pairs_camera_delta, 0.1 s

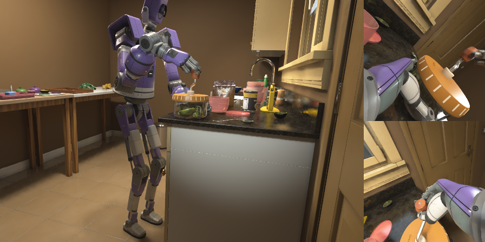R 53 -206 995, 63 58 51, 51 19 -84, 26, tips 16 26 124, 25 67 125, 6 66 125, -10 43 56. L 45 -64 1108, -38 35 -86, -92 -11 37, 96, tips 15 35 108, 21 -124 111, 4 -124 113, -13 -121 113. Base. Camera 1099, 4 -98 -19

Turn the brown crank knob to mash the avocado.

R: position x=-36 y=-2 z=+4 rotation rx=-0.1 ry=+0.0 rz=-0.1 grip=-15 thumb thumb_x=+1 thumb_y=+39 thumb_z=-18 index index_x=-4 index_y=-21 index_z=-7 middle middle_x=-1 middle_y=-21 middle_z=-10 ring ring_x=+0 ring_y=+0 ring_z=+0 | L: position x=+0 y=+0 z=-1 rotation rx=+0.1 ry=-0.1 rz=+0.1 thumb thumb_x=+0 thumb_y=-3 thumb_z=+2 index index_x=-1 index_y=+2 index_z=+1 middle middle_x=+0 middle_y=+1 middle_z=+0 ring ring_x=+0 ring_y=+1 ring_z=+1 | base forward=+0 left=+0 turn_left=+0.0
